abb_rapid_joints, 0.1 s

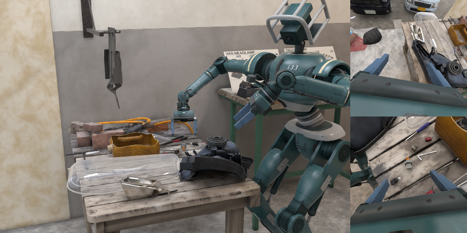R joints 54 90 -87 90 -43 47 -91, 378 -446 70, 29 54 -79, 87 -49 -1, 110. L joints 81 65 -67 103 -92 60 2, 561 261 331, 59 -40 -70, -58 -82 -2, 102. Torso joints 286. Base. Camera 1352 1289 694, -45 -85 -26, -88 47 -2
T_ROB_R: MoveAbsJ [53.5,89.9,-86.9,90.1,-42.7,47.1,-90.9], vmax, fine, tool0;
T_ROB_R: g_MoveTo 110.0;
T_ROB_L: MoveAbsJ [81.5,65.5,-67.3,103.4,-92.5,59.7,1.9], vmax, fine, tool0;
T_ROB_L: g_MoveTo 102.1;
Set_torso [285.6];
Set_base [0.0,0.0,0.0];

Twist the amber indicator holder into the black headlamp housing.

T_ROB_R: MoveAbsJ [53.5,89.7,-86.9,90.0,-42.8,46.9,-90.8], vmax, fine, tool0;
T_ROB_R: g_MoveTo 70.0;
Set_base [0.0,-0.1,0.0];
